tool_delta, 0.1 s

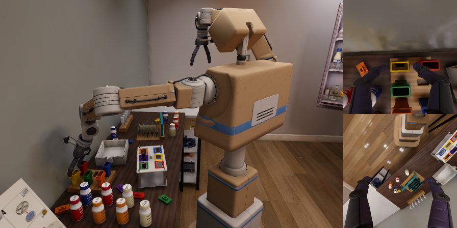R 171 170 1331, -2 100 1, -78 0 -63, 126, tips 0 -74 146, 0 74 147. L -442 580 860, -43 90 4, 10 0 100, 60, tips 0 38 146, 0 -38 147. Base. Camera 683, 0 35 94, 100 1 0

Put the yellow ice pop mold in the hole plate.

R500500500 L494500512500500500490t500495500i500505500 B500500500
